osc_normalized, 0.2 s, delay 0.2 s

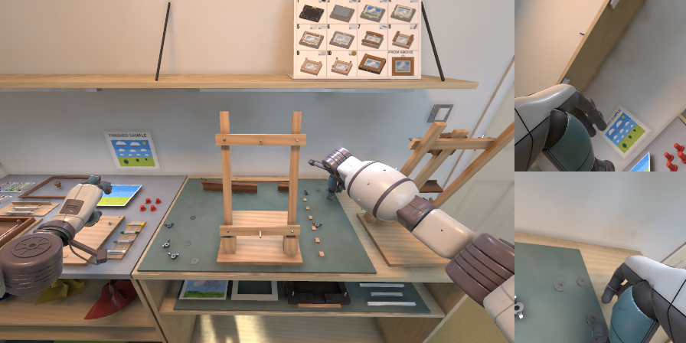R 963 -345 887, 0 0 -100, 74 -67 0, 20, tips 24 30 133, 25 86 135, 8 55 93. L 707 474 1051, 72 37 -59, -65 8 -75, 50, tips 21 -23 153, 34 -93 155, 9 -93 154. Base. Head 0 30. Camera 217 0 1442, 87 0 -50, 0 -100 0

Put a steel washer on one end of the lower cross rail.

[-0.001, 0.003, -0.052, 0.000, 0.000, 0.000, 0.67, 0.000, 0.000, 0.000, 0.000, 0.000, 0.000, 0.000, 0.000, 0.000, 0.000, 0.000, 0.000, 0.000, 0.000, 0.000, 0.15, 0.000, 0.000, 0.000, 0.000, 0.000, 0.000, 0.000, 0.000, 0.000, 0.000, 0.000, 0.000, 0.000, 0.000]
